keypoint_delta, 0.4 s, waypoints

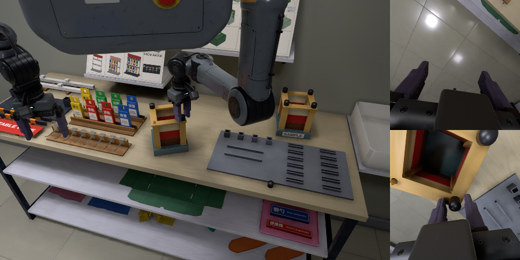R -53 600 868, 0 100 0, 73 0 68, 34. L -446 505 645, 0 100 0, 99 0 12, 94. Base. Camera 1555, -1 61 79, 100 1 0

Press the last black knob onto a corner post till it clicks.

R501483499497499497504499503 L500500500 B500500500
